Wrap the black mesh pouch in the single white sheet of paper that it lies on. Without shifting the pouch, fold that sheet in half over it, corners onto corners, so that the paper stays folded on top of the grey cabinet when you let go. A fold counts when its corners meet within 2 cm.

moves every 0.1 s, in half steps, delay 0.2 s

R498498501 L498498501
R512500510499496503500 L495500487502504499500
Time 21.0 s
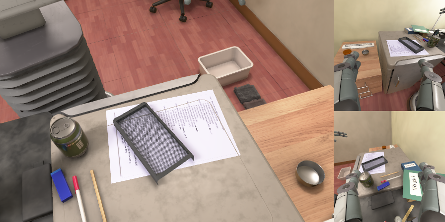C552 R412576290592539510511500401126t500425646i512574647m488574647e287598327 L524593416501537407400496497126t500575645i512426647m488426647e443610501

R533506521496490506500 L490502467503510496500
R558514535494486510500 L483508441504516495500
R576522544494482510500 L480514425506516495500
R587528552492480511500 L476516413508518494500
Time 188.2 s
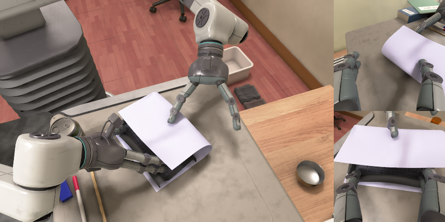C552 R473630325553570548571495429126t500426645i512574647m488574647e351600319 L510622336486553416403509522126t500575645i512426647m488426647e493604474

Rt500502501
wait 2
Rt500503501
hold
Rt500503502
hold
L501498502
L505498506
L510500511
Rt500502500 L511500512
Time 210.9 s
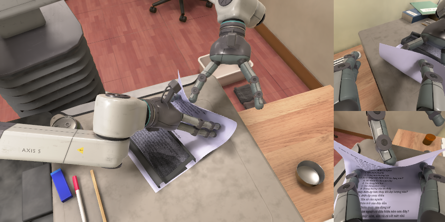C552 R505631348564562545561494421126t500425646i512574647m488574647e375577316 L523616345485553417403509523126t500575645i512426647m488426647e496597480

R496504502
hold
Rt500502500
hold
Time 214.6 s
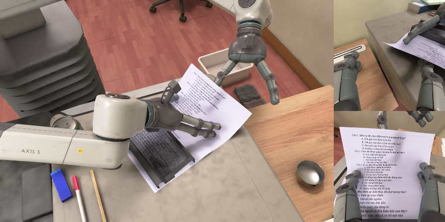C552 R505630348564562545562494421126t500427646i512574647m488571648e374576315 L536624355485553417403508523126t500575645i512426647m488426647e494599482

R539484435496500497500
R538496447
R528508463m500502499
R513516486
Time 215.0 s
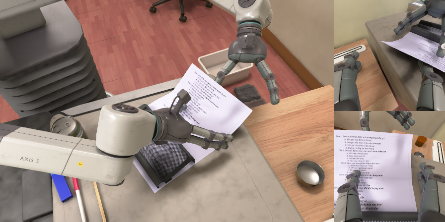C552 R511627336565562544562491422126t500425646i512574647m488572647e378575318 L536623355485553417403509523126t500575645i512426647m488426647e494599482

R503516496e515518526
R498512501e509522522 L496496500
R496508500e506516517 L492494497
Re505506511 L487492491
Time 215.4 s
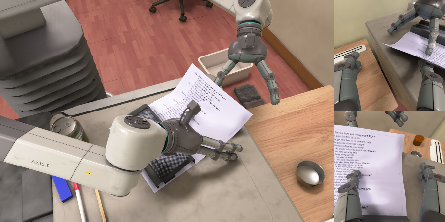C552 R515630332565561544562491422126t500424646i512574647m488574647e384577324 L536623355485553417403509523126t500575645i512426647m488426647e494599482

L479490486
L473488482e499506489
R496504502495500498500t500501500 L470484481
R495504503 L473482482
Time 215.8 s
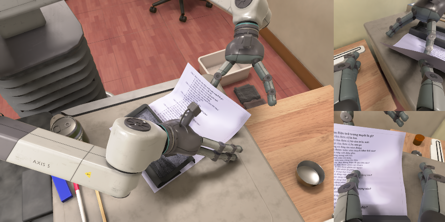C552 R514630332565561545561492421126t500425646i512574647m488574647e385579326 L533622353485553417403508523126t500575645i512426647m488426647e494599482

Rt500501500 L482490491
hold
hold
L498496501
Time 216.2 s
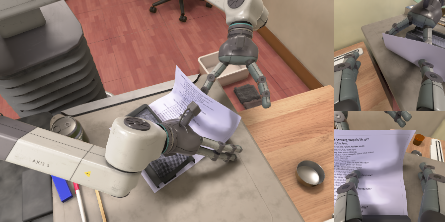C552 R514630332565561545561492421126t500425645i512574647m488574647e385579326 L529620350485553417403509523126t500575645i512426647m488426647e494599481

hold
hold
Rt500501500
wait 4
Rt500501501 L506500490
L513502478
L511502469
L504502469
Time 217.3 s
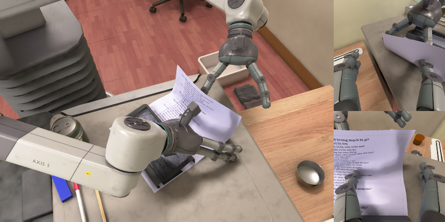C552 R514630332565561545561492421126t500425645i512574647m488574647e385579326 L530621349485553417403509523126t500575645i512426647m488426647e494599481

L493500472
L482498473
L475498477
L472500481
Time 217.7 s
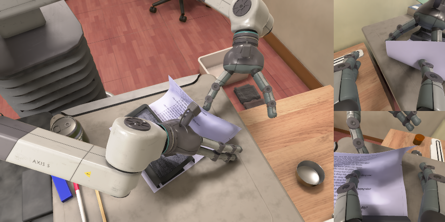C552 R514630332565561545561492421126t500425645i512574647m488574647e385579326 L531622344485553417403508523126t500575645i512426647m488426647e497600475

L480498488
hold
hold
hold
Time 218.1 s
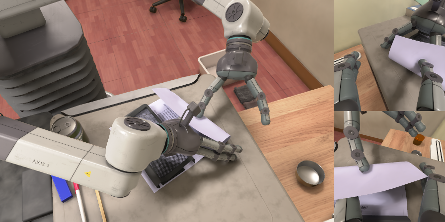C552 R514630332565561545561492421126t500425645i512574647m488574647e385579326 L527622339485553417403508523126t500575645i512426647m488426647e497601473

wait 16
R496498500 L497498499
R495494498 L496500497
R489490488 L498500496
R480490474 L499498494
R473486460 L500498491
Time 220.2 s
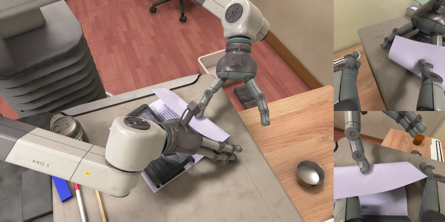C552 R514630332565562544561492421126t500425646i512574647m488574647e384578325 L527622338485553417403508523126t500575645i512426647m488426647e497601473

R467484452e481504485 L499500489
R461472446t500499500e475500477 L500502491
R456464448 L500502491
R451460453 L501500493
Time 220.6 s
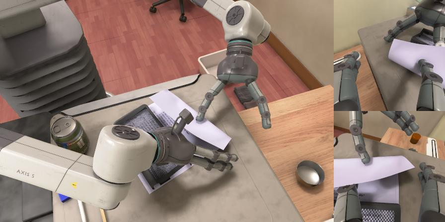C552 R510628325566562543561490422126t500426646i512574647m488574647e380578321 L527623337485553417403509523126t500575645i512426647m488426647e497602471

R442466462 L502498495
R437464483499500503500
R434458502496500506500
R441454534496498509500
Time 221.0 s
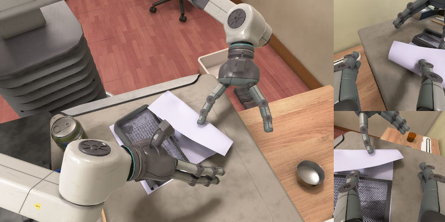C552 R500622315566562543561490421126t500424646i512574647m488574647e370577313 L528624335485553417403509523126t500575645i512426647m488426647e497602469

R452454560498498510500
R472460582502492508500
R489472589504484507500
R510486580504480503500
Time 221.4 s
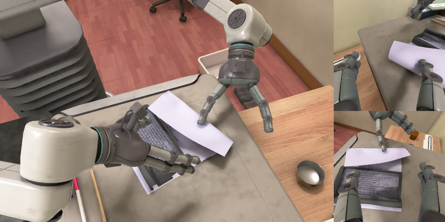C552 R489613320562566542562491422126t500424646i512574647m488574647e358572305 L528624335485553417403509523126t500575645i512426647m488426647e497602469

R520494562503480501500
R515500533500488500500
R505498515500494500500
hold
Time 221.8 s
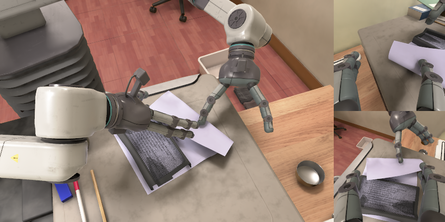C552 R490610336555567550571494429126t500424646i512574647m488574647e363571306 L528624335485553417403508523126t500575645i512426647m488426647e497602469

L496496502
hold
hold
hold
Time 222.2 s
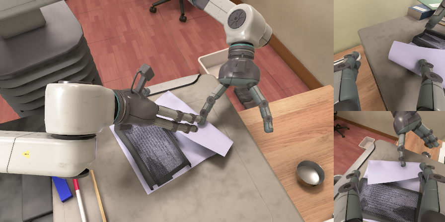C552 R491610337554567551572494431126t500424646i512574647m488574647e365571307 L528624335485553417403509523126t500575645i512426647m488426647e497602469

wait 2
L494496505
L488494513
L486494521
L483494524
L481496525
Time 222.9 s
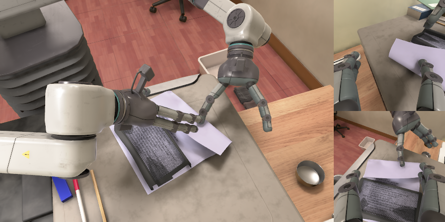C552 R491610337554567551572495431126t500424646i512574647m488574647e365571307 L527624336485553417403508523126t500575645i512426647m488426647e497602470

L481496523
L484496522
L488498515
L491498509
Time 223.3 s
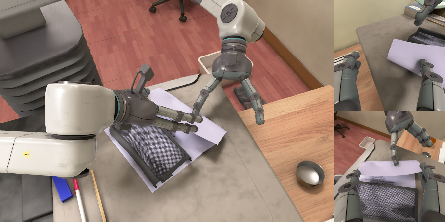C552 R491610337554567551572494431126t500424646i512574647m488574647e365571307 L524623340485553417403508523126t500575645i512426647m488426647e496601476

L496496505
hold
hold
hold
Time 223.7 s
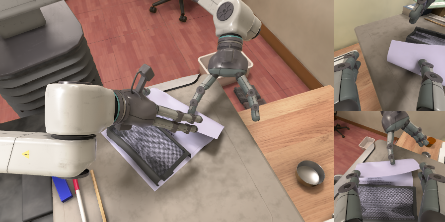C552 R491610337554567551572495431126t500424646i512574647m488574647e365571307 L523623343485553417403509523126t500575645i512426647m488426647e495600478

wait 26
R474498480
R450502458
R426512439500502500500
R417522435
R414538434500502500500e424516483
